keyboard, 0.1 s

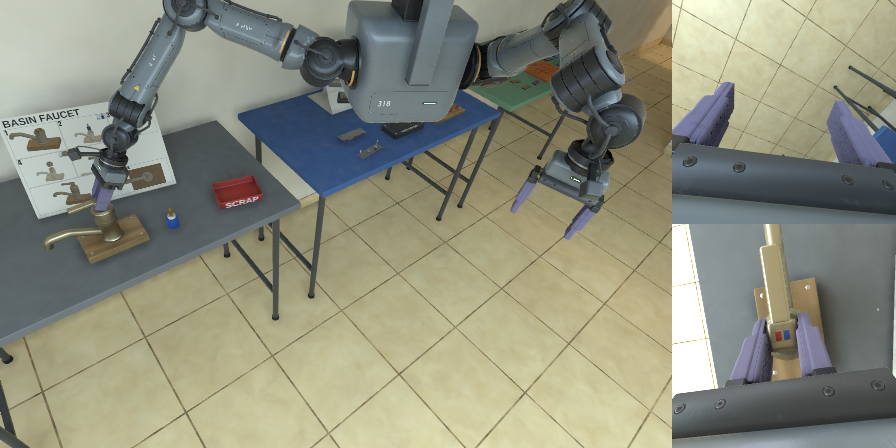R -568 833 833, -39 87 -32, -64 0 77, 28. L 448 499 548, -8 100 -2, -85 -6 52, 94. Base. Camera 993, 8 71 70, 99 -11 0

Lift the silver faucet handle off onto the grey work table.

R> r6 x28
